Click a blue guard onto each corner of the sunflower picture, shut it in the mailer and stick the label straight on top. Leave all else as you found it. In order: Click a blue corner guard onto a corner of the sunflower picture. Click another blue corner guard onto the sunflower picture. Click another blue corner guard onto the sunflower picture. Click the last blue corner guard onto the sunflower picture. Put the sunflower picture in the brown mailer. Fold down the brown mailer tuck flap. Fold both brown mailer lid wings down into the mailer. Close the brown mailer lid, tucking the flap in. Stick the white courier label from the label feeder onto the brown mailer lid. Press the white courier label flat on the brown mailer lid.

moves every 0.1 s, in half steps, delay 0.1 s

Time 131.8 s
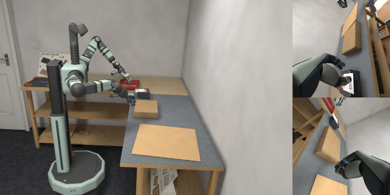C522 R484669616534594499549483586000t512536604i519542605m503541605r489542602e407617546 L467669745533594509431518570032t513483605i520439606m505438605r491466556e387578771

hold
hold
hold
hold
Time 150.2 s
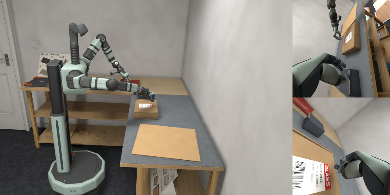C522 R520683673523593528554464576000t512544600i521541604m503541605r489542602e450622592 L464668745533594509431517570020t513477604i520444605m505444605r491466555e402569749

hold
R480492474491502494500t495489504i501504502m500502500r500504501 Lt500504500i500496500m500496500
R459484449483502485500t495476506i502515504m499515502r499515502 Lt500508500i500492500m500493500
R441476421478500482500t495464505i501530503m499529502r500529501 Lt500511500i500489500m500490500
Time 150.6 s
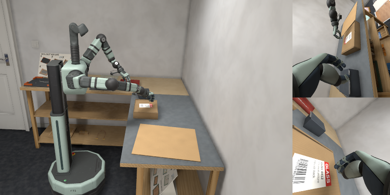C522 R517681668527594522553466578000t511539602i522545606m503544605r489546603e448619587 L464668745533594509431517570026t512480604i520441605m505441605r491466555e402569749

R431474406478498482500t496463502i501531500m500528501r500530499 Lt500512500i500489500m500489500
R427472397482496489500t500475499i498523498m501517499r501521498 Lt500512500i500489500m500488500
R427474397486496497500t502487499m501511498e430482408 Lt500510500i500490500m500490500
R429474398487496501500i497504499e423490413
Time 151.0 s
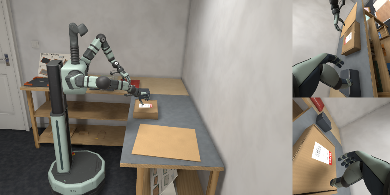C522 R502676647535593510549472582058t508503604i522575606m503571606r489575602e435612567 L464668745533594509431517570054t512494605i520427605m505427605r491466555e402569749

R431474398487496503500t502499500i497501499e419500420 Li500497500
R429474398487498501500t502501500e410508424
R430474400489500501500t502501500
R437478412491500502500
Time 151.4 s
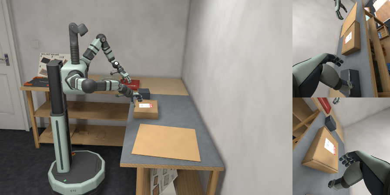C522 R488671626535594503548479585061t510502604i519576605m503576605r489576602e415614551 L464668745533594509431517570060t512497605i520424605m505425605r491466555e402569749

R451482430491500502500
R472492462t501500500
R491496487i499499500
Rt502501500
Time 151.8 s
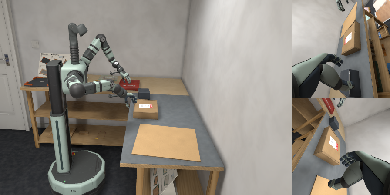C522 R481668616535594500548482586061t511502604i518576605m503576605r489576602e406618546 L464668745533594509431517570060t512497605i520424605m505425605r491466555e402569749

hold
hold
hold
hold
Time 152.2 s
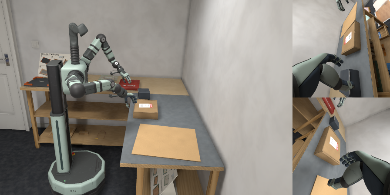C522 R481668616534594500548482586060t513503604i518576605m503576605r489576602e406618546 L464668745533594509431517570060t512497605i520424605m505425605r491466555e402569749

hold
L498500501
hold
hold
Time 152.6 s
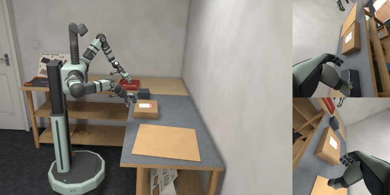C522 R481668616534594500548482586060t513503604i518576605m503576605r489576602e406618546 L464668745533594509431517570060t512497605i520424605m505425605r491466555e402569749

hold
hold
L498500501
